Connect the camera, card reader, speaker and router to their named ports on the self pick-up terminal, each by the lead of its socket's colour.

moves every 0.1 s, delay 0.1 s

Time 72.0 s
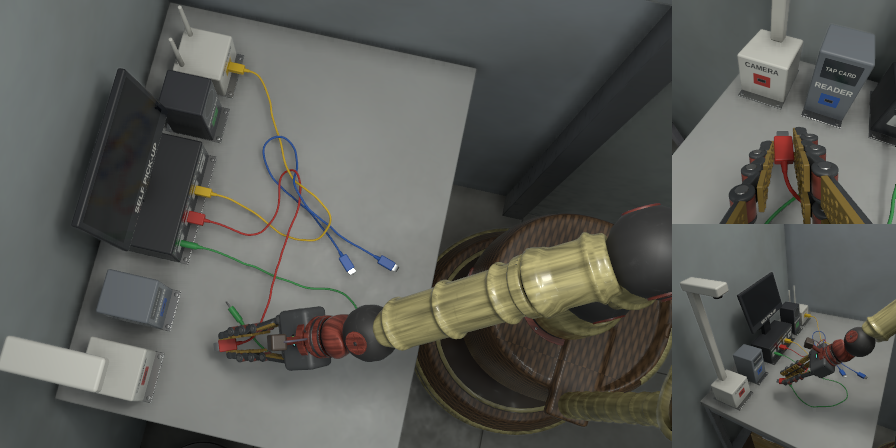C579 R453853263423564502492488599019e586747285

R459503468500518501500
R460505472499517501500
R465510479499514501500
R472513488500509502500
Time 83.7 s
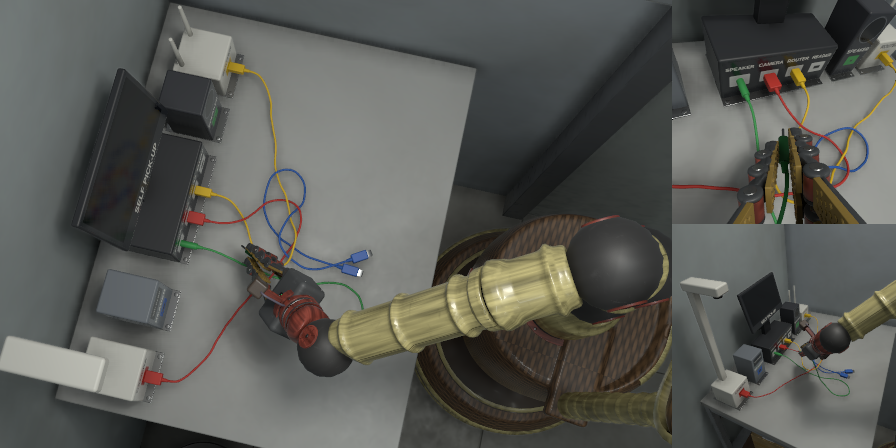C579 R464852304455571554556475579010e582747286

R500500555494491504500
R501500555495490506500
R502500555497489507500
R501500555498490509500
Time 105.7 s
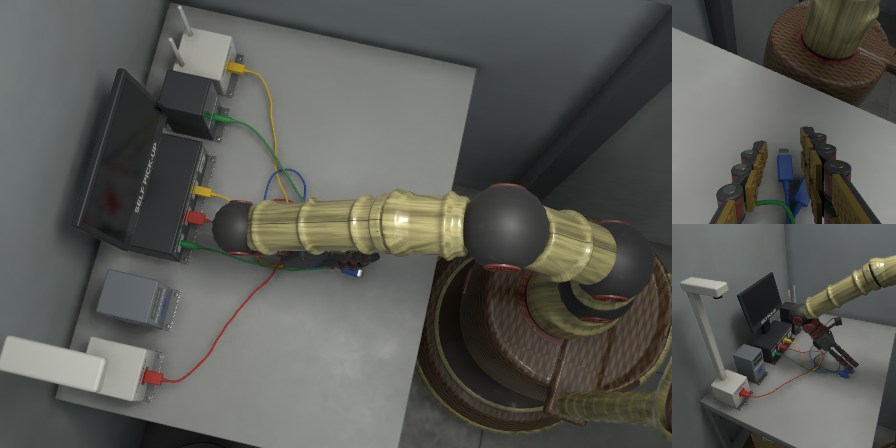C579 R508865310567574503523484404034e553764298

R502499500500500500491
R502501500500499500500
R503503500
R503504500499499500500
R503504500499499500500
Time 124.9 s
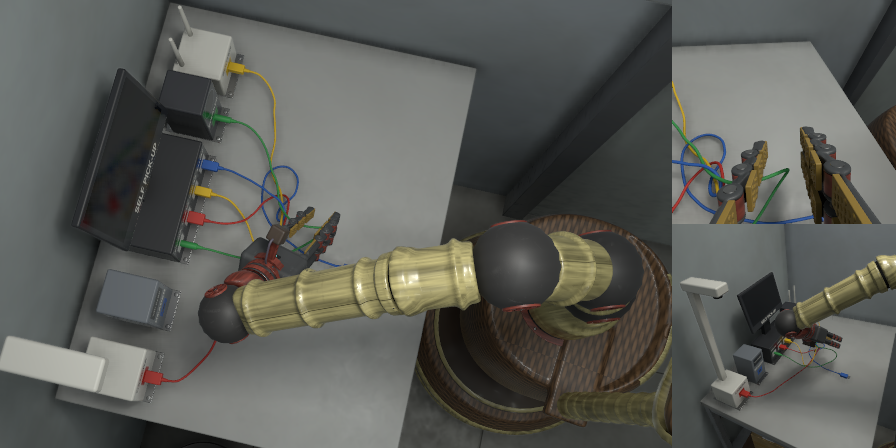C579 R490847316546565560586485451034e553759286

R508498494500519500500
R507499494500520500500
R507499494500520500500
R506498494500519500500
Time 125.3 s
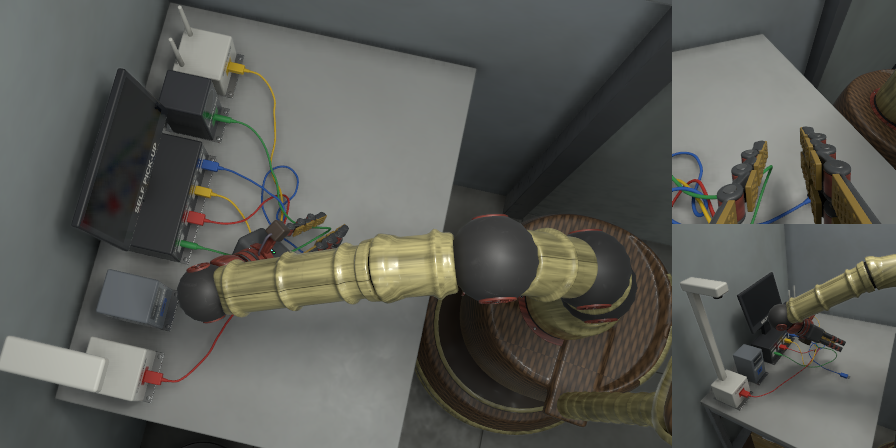C579 R493847313561565544568484428034e548762288

R506498495499519500500
R506499495499519500500
R505500495500519500500
R505501494500519500500
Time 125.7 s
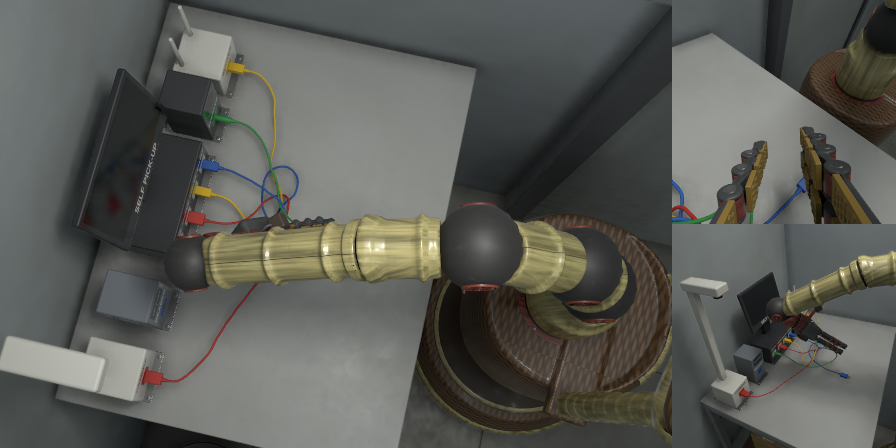C579 R495847311571566525545484412034e544764292

R505502494500520500500
R506503495500520500500
R506506495499519500500
R506508495499519500500
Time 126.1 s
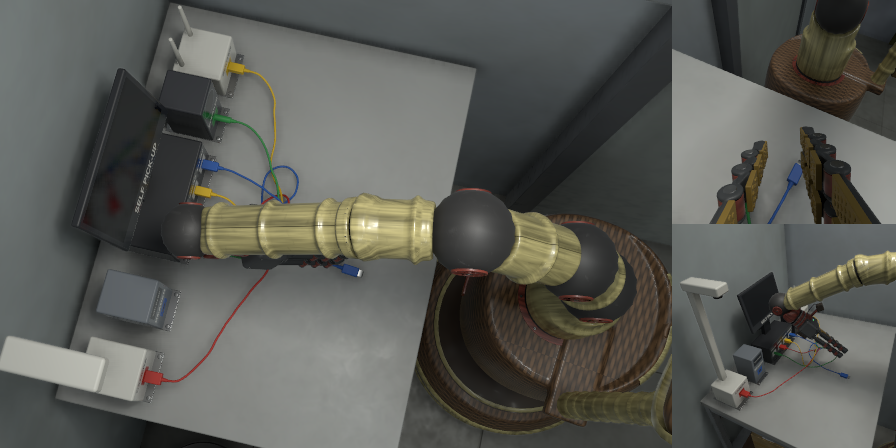C579 R497849308575565504518484403034e543766297

R506512495500520500500
R505517495500519501500
R504522496500517501500
R504525498500514500500
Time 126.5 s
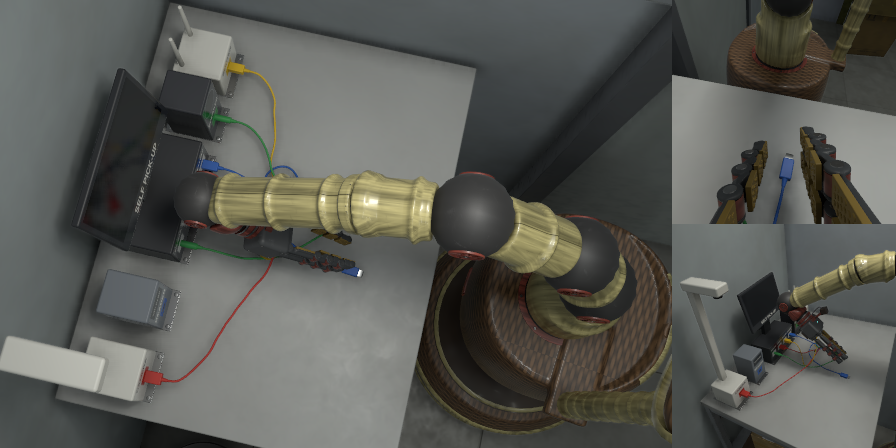C579 R499856305572566480487484402034e543767304

R503524499500509500500
R502519500500505501500
R502510500500502501500
hold
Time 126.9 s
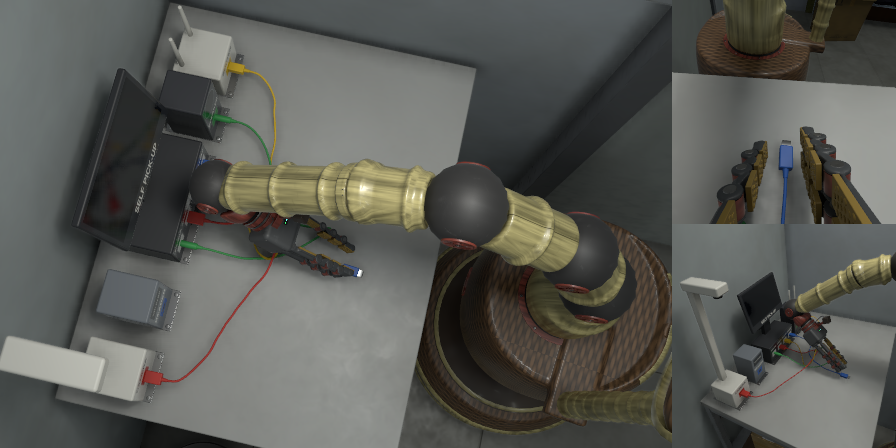C579 R499865305570566471476484404034e541769306

hold
hold
R501499500500500500493
R501501499
R502503499500501500500
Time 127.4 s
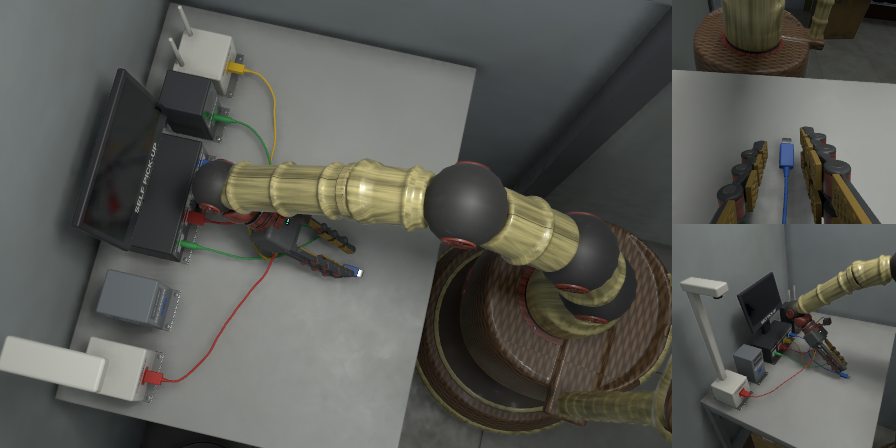C579 R500866305569566471475484404034e541769306

R502503498
R502503499499501500500
R502503499499501500500
R502503499
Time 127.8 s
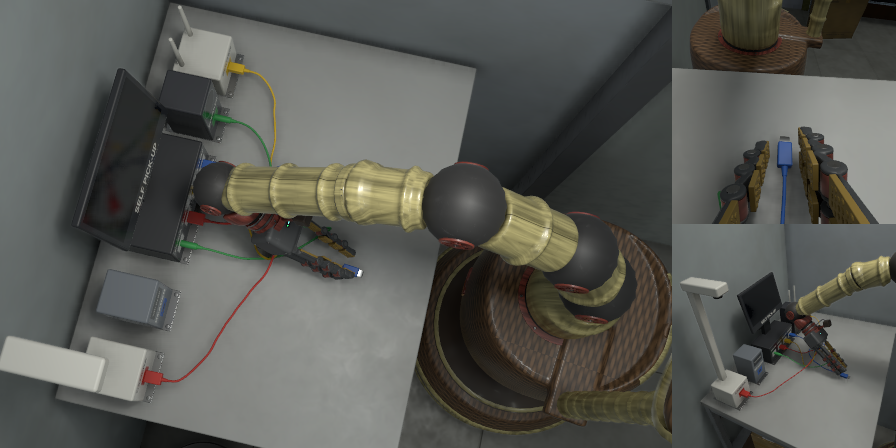C579 R500868304569566470474483405027e541770306

R502503499500501500500
R502503499
R501504500
R501503500
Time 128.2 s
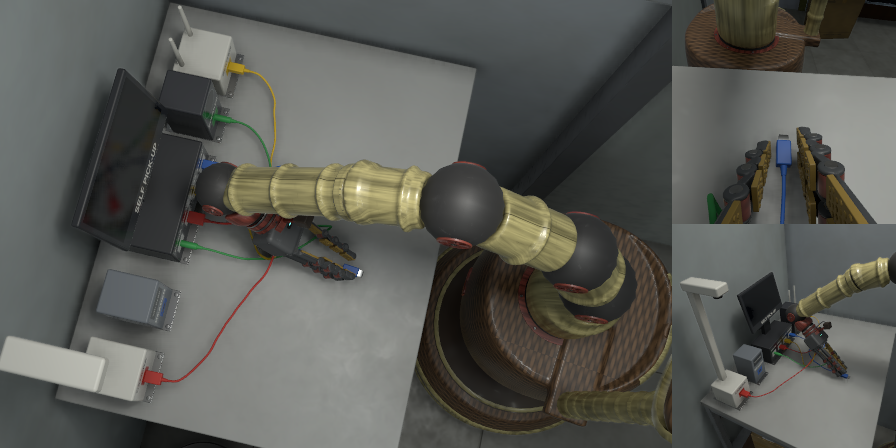C579 R500870303569565469473483405027e540770306

R501502500
R501501500
R501502501
R501502501
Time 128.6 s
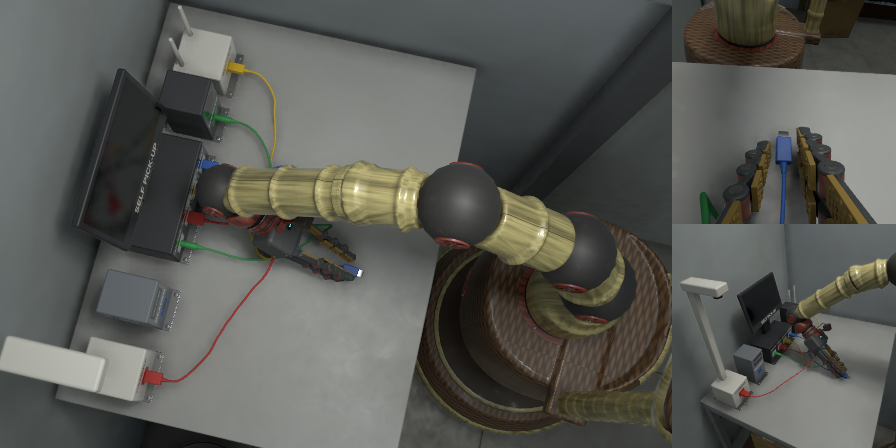C579 R500872303569565469473483405027e539771306

R501498500
hold
hold
R502499501
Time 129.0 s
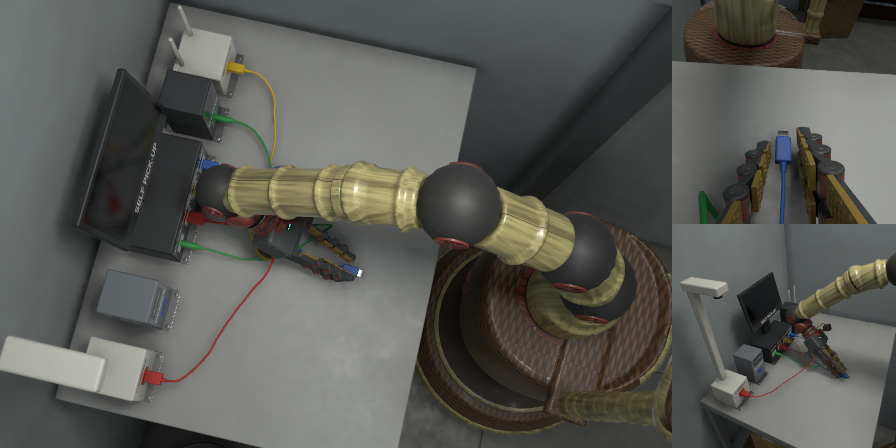C579 R500872303569565469473483405027e539771306

hold
hold
R502499501500500500473
hold
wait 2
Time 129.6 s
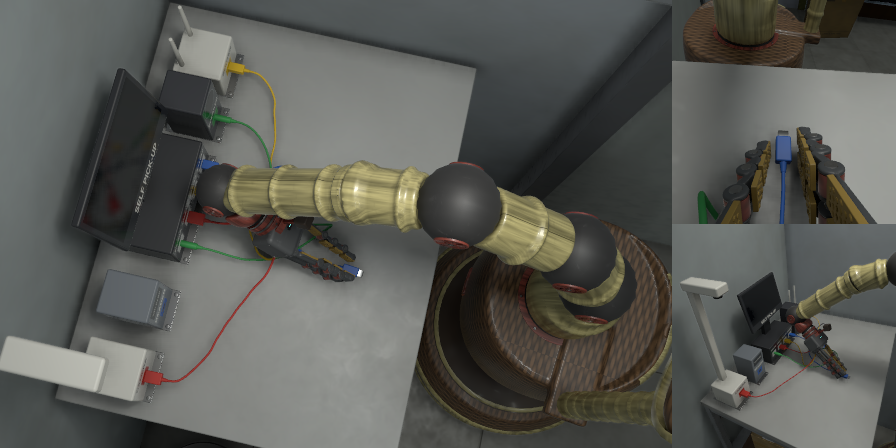C579 R500872303569565468473483405026e539771307

hold
hold
hold
hold
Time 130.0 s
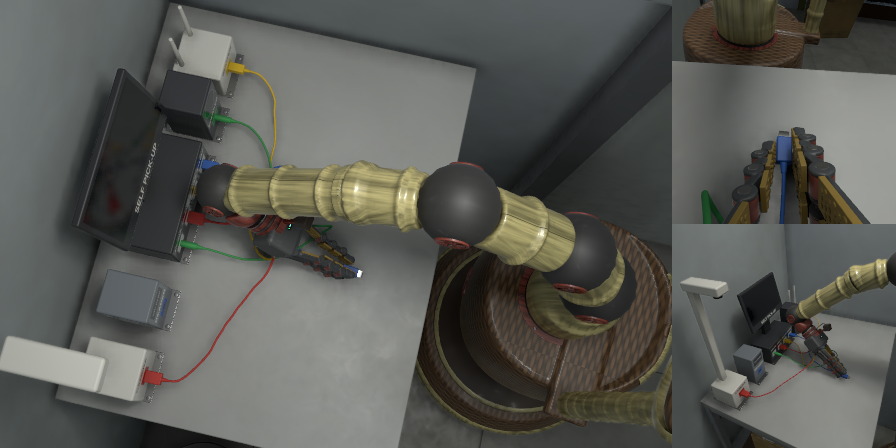C579 R500872303569565468473482405016e539771307

hold
hold
R501491501501503501500
R500483500501506501500
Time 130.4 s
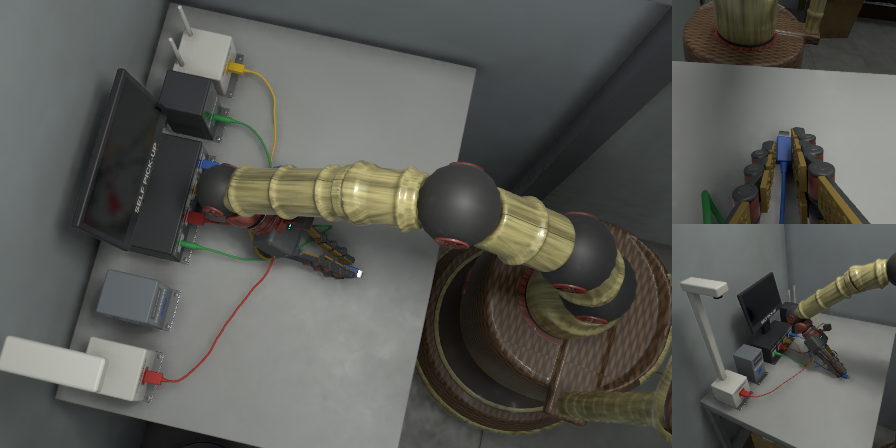C579 R500871303568565467471483406016e540770307

R498477499500509500500
R497477499499512500500
R494478499499515500500
R492480498500518500500
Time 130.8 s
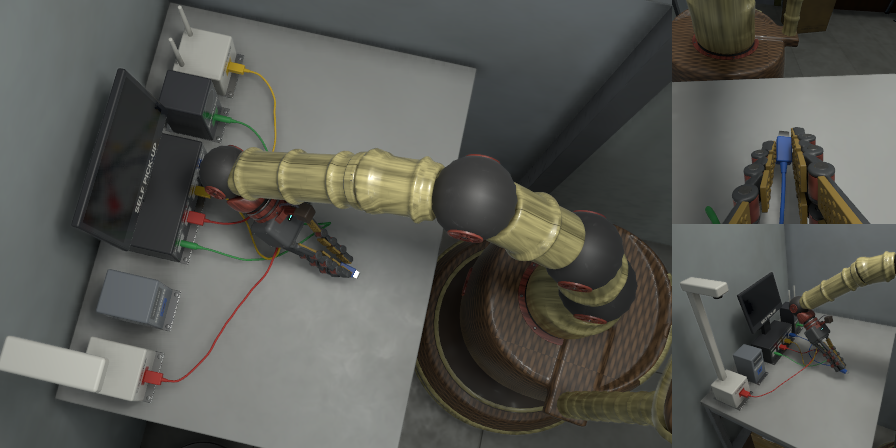C579 R499863303563566458459483411016e544767308

R491484497500519500500
R491486497499519500500
R490489497499519500500
R489492497500519501500
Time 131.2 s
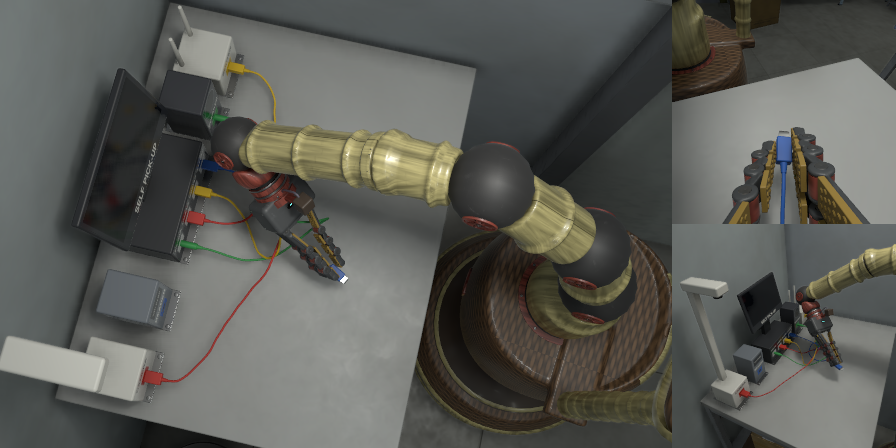C579 R494857301549565442436482425016e549764311

R489493496500519501500
R490494496500519501500
R490496496500519501500
R489497496500519500500
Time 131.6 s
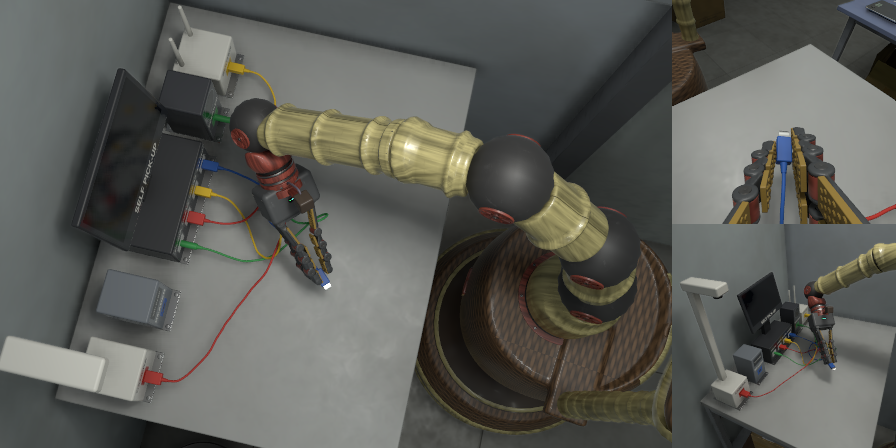C579 R489855299531566431418482446016e554761313

R489497496500519500500
R489498496500518501500
R489498496500518501500
R489498496500519500500
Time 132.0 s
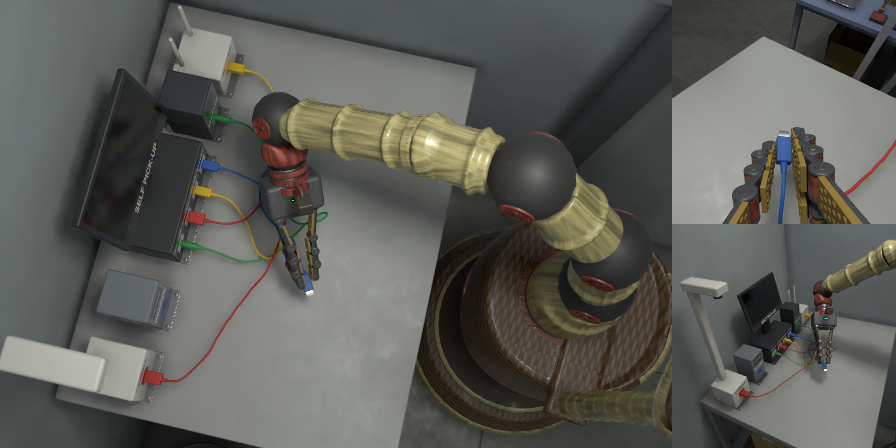C579 R484854297511565425406481470016e560758313

R489498495500519500500
R489498495500519501500
R488498495500519501500
R488497495500519501500
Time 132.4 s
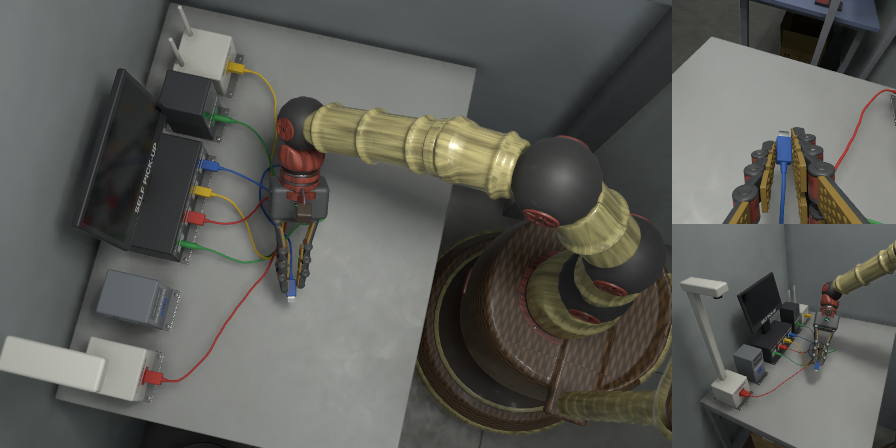C579 R479854295489565425402481498016e567755311

R489498494500519500500
R489498494500519500500
R489498495500519501500
R489497495500519501500
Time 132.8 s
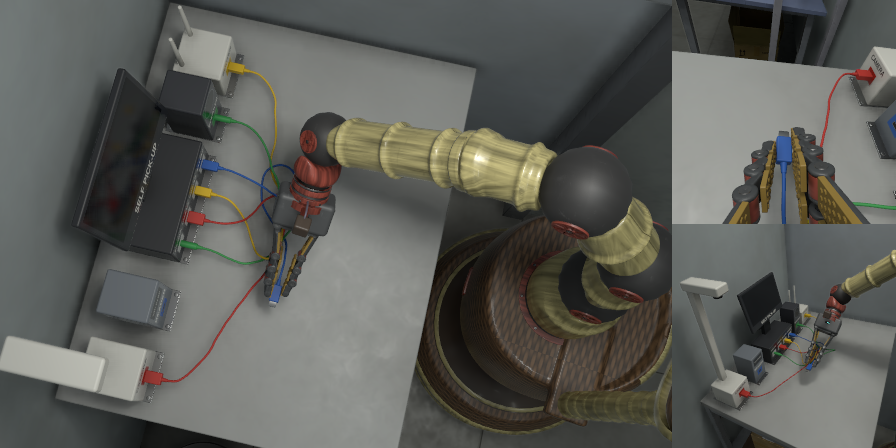C579 R473854292468565431405481525016e575752307

R489498495500519500500
R488498494500518500500
R488498494500518500500
R488497494500519501500
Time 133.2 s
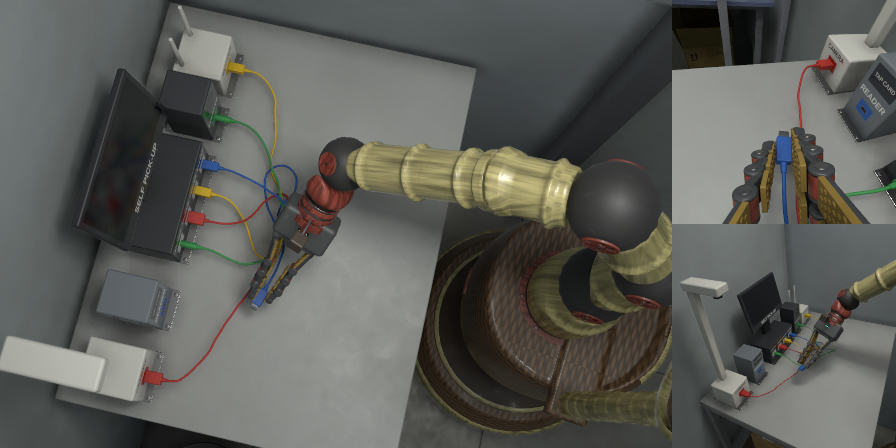C579 R467854289449564443417481553016e583749301

R489497495500519501500
R489498495500519500500
R488498494500519500500
R488498494500519500500
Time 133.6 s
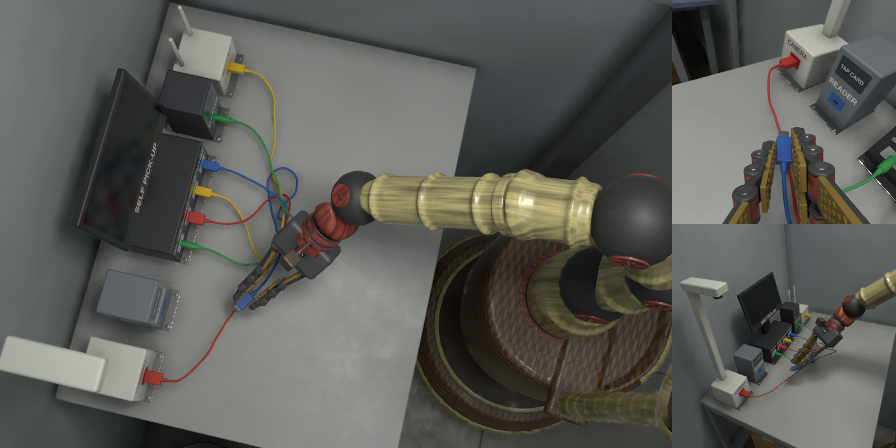C579 R462853287436564457433481572016e588748297

R488498494500518501500
R488498494500518501500
R487498494500519500500
R487498494500519500500
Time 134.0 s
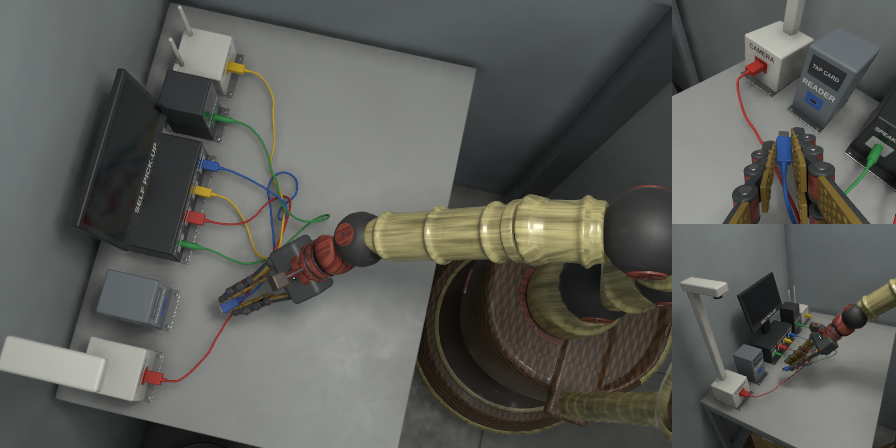C579 R456853284427564476455481587016e591748294

R486499494500518501500
R486499494500518501500
R486500494500519500500
R485501494500519500500
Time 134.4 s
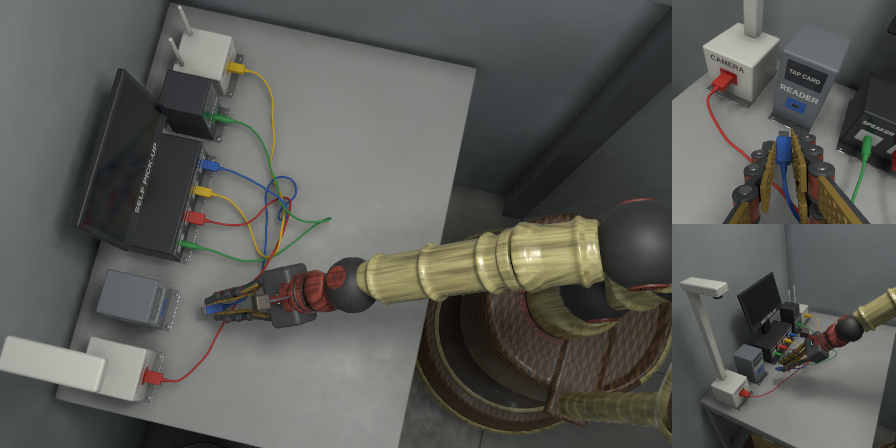C579 R449854281423564500484481597016e590754290

R483503495500519500500
R482505496500518501500
R483507497500516501500
R485508498500513501500
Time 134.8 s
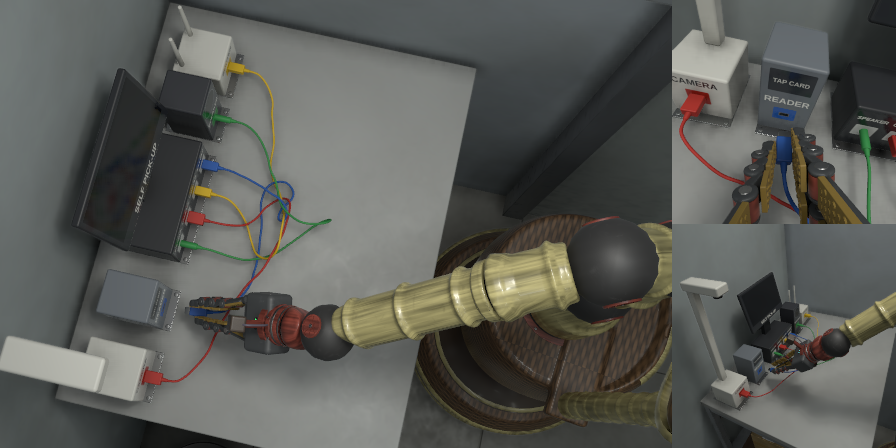C579 R442856279425564518508482598016e583758287

R487509499500510501500
R489509501500507501500
R494505501
R499500501
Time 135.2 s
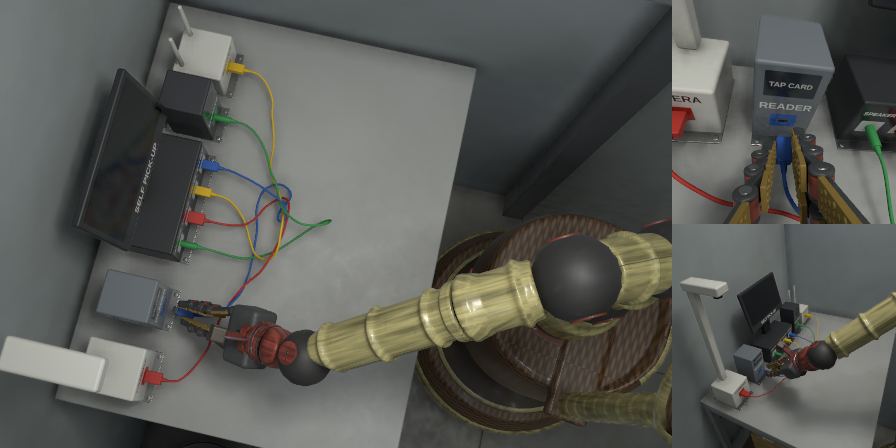C579 R436861278428563528521482596016e573764282

hold
hold
hold
hold
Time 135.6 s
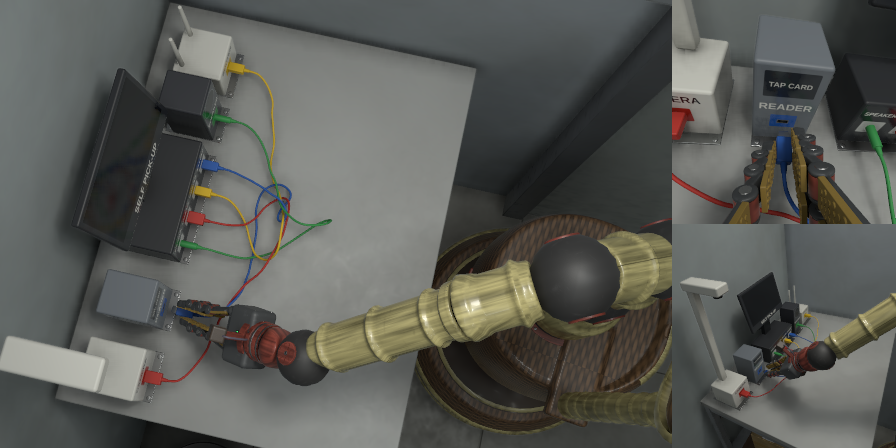C579 R436861278428563528521482596016e573764282

R499499501
R497499501
R496499501
R496498502
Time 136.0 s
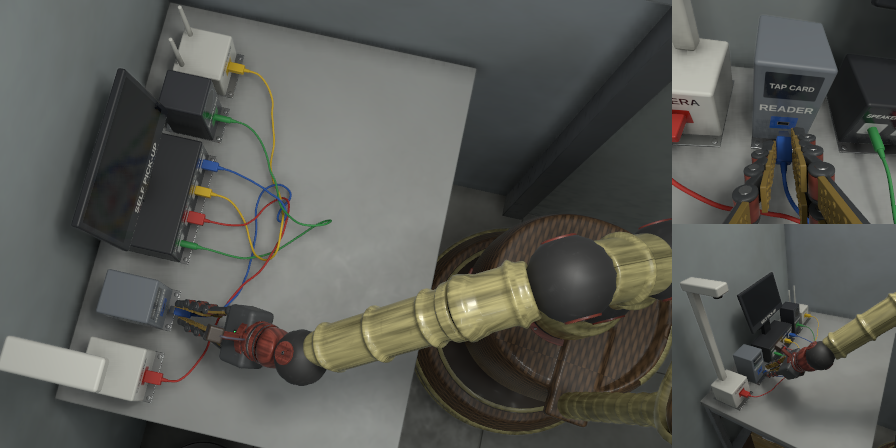C579 R435861278428563528521482596016e572764282

R496498502
R496498502
R497498502
R497498502
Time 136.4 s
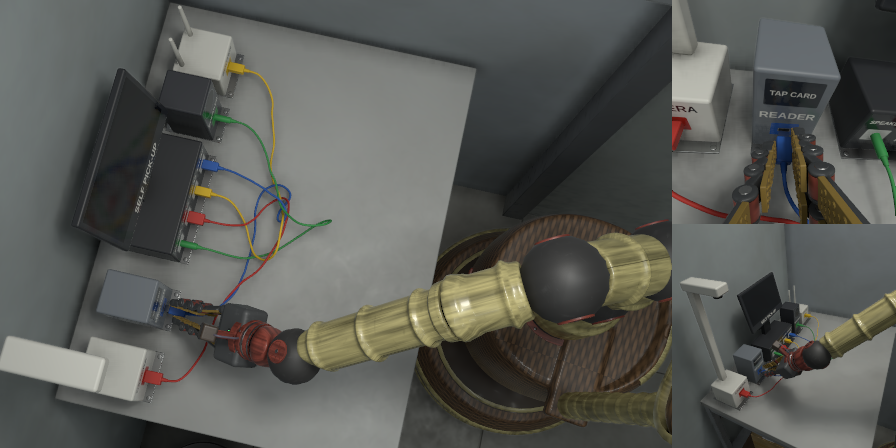C579 R433861279428563528521482596016e570764282

R496497502
R495497502
R494497502
R494497502
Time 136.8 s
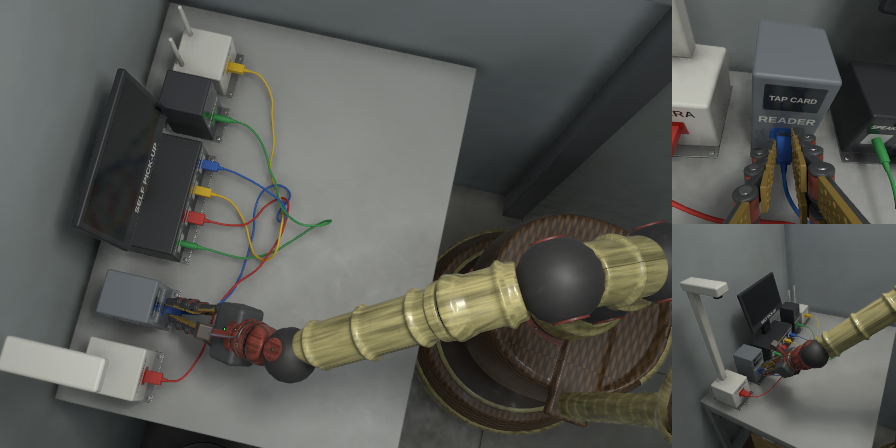C579 R431861279428564528521482596015e568765282

R493497502
R492497502
R491497502
R489497503
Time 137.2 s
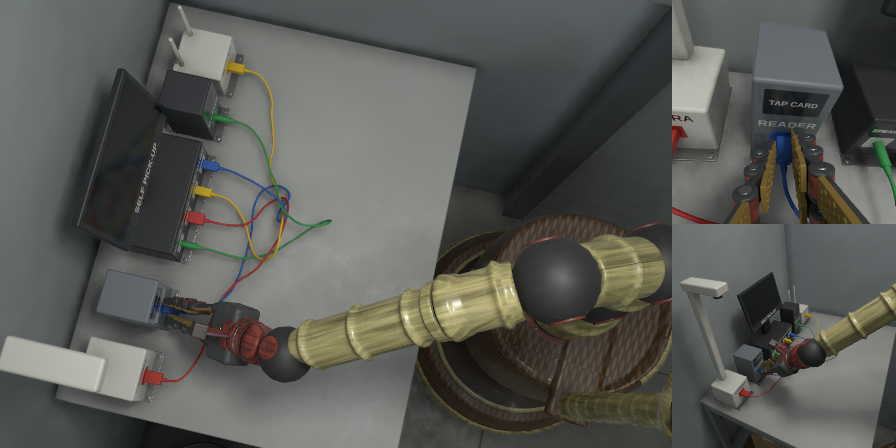C579 R430861280429565528521482596015e567765282

R487498503
R500499501500500501500
R500499500500500502500
hold
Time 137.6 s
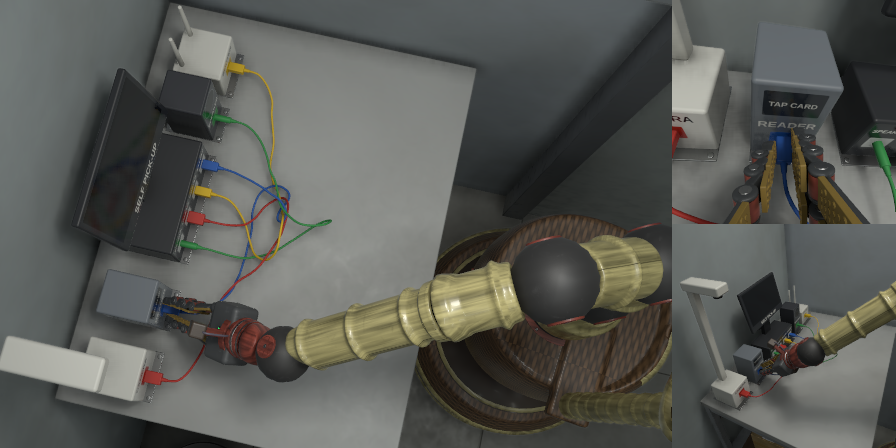C579 R430861280429565528521482596015e566764282

hold
hold
hold
R501498501500499502500
R502498500
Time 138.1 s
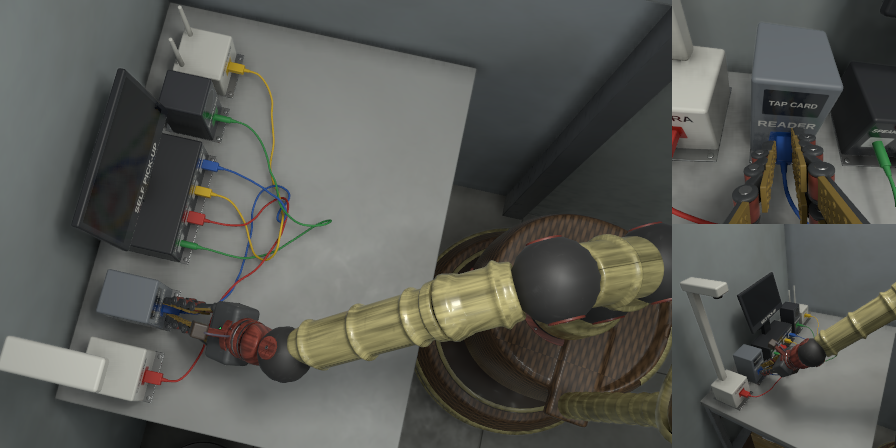C579 R430861280429565528521482596015e567764282

hold
hold
hold
R502497500500500500517
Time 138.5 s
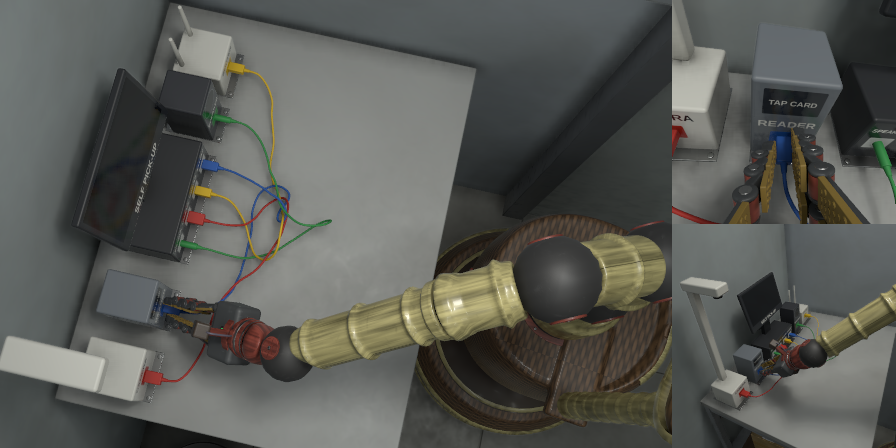C579 R430861280428564528521482596015e568765282

hold
hold
hold
hold
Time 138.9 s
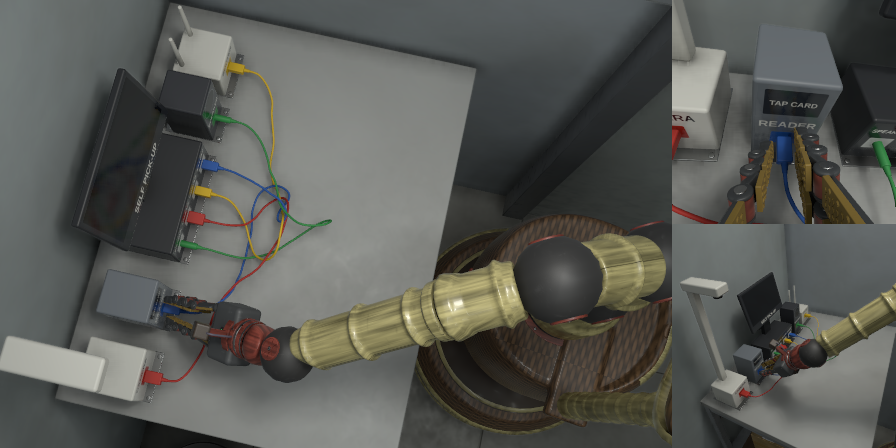C579 R430861279428564528521482596025e569764282

R501499501
R502498501
R506490500
R511479498500500500540
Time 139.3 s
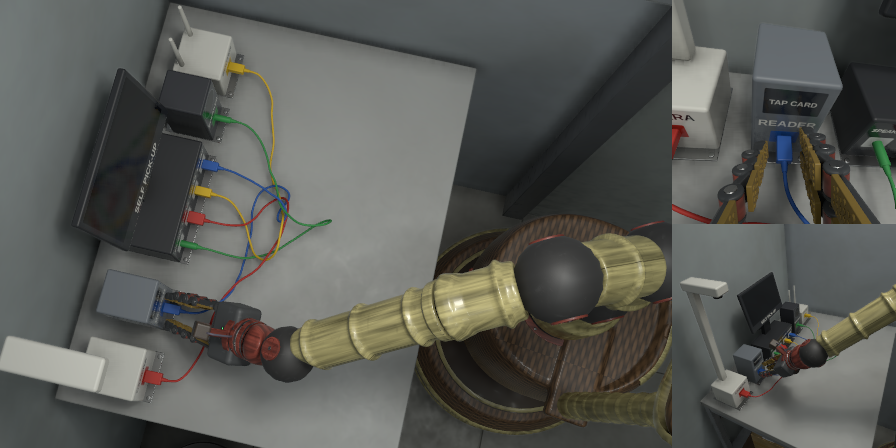C579 R431860279428564528521482596033e570764282

R520469496500500500540
R528464495500500500540
R534462493500500500540
R538463492500500500540
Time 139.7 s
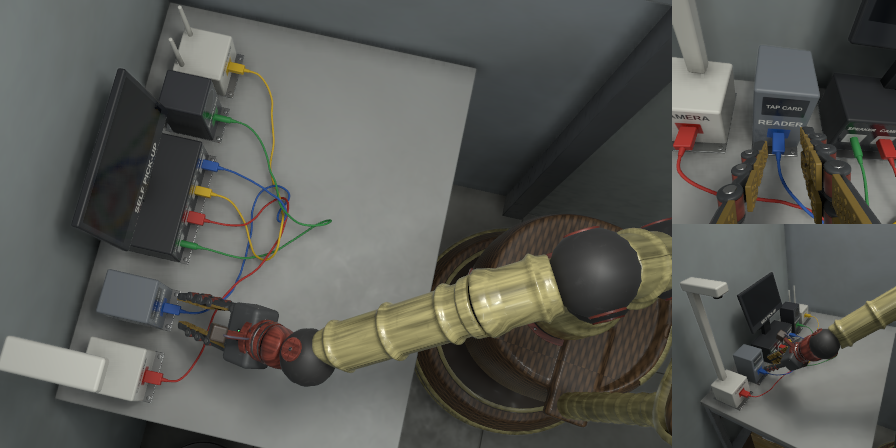C579 R440848278428563527521482596036e578758284

R536468492500500500540
R532474493
R525482495
R518487496
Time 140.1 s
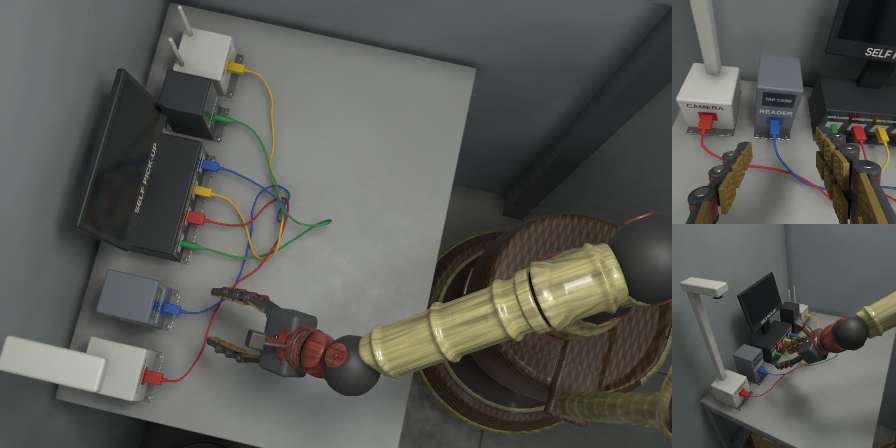C579 R454836274427563527521482596070e594753287

R510493498
R504497500
hold
hold
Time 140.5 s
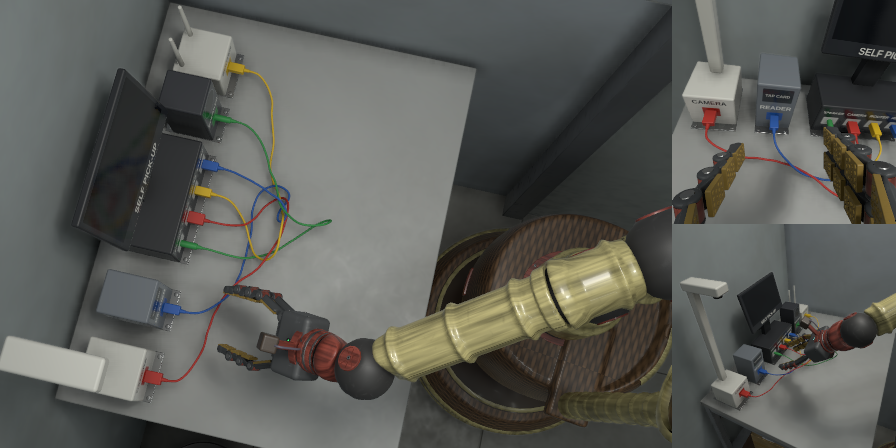C579 R458834274428563527521482596080e599752288

hold
hold
hold
R501498501
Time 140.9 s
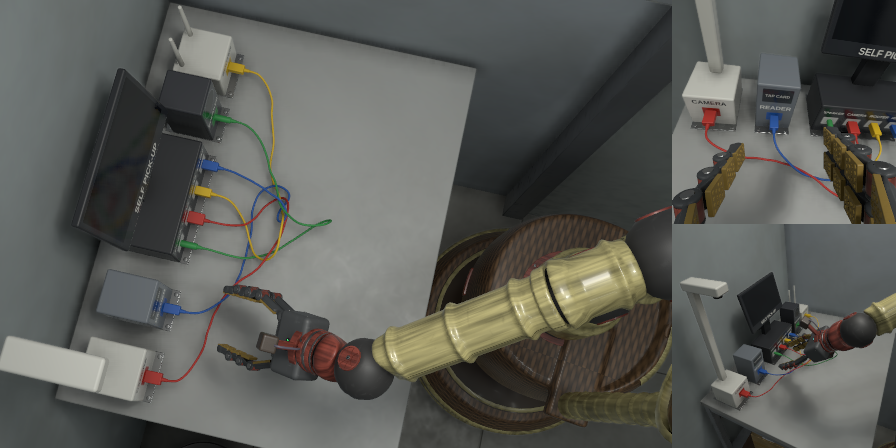C579 R458834274428563527521482596080e599752288

hold
hold
hold
hold
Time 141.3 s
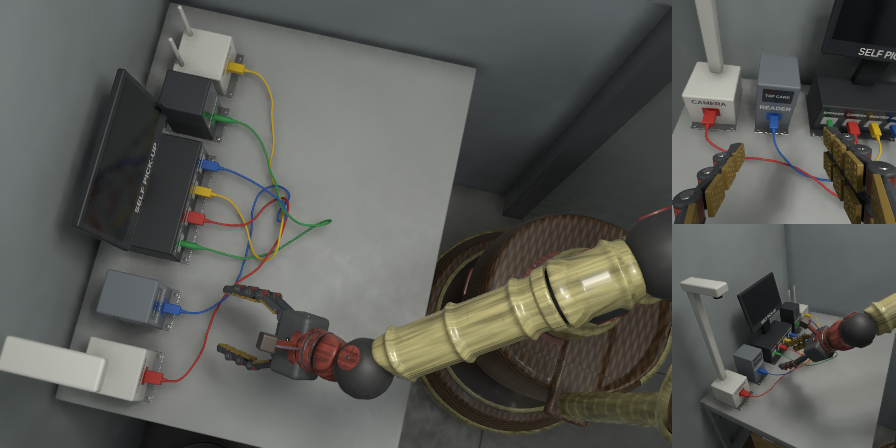C579 R458834274428563527521482596080e599752288

done
